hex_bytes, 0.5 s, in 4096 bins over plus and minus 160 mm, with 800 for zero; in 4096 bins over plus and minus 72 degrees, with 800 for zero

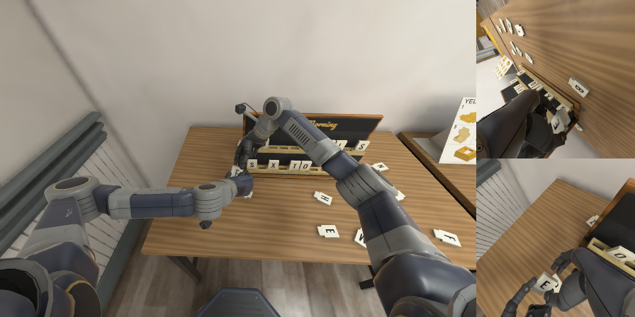R 8 469 419, -34 72 -61, -23 56 80, 42, tips 15 18 124, 24 75 125, 6 76 125, -10 40 66, -21 39 60. L -6 497 380, -16 39 91, -91 -41 2, 23, tips 15 -20 124, 15 -72 125, 7 -45 63, -10 -43 56, -22 -41 51. Base. Camera 1418, 0 72 69, 100 0 0

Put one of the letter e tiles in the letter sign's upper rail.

8047BD8E980E80380590E8008008008008008008008008008008008008008008007FD7FF7F9800800800E7D7F386581B7ED7B181A7FF7F28028027FD80C7FF7F77F5800800800
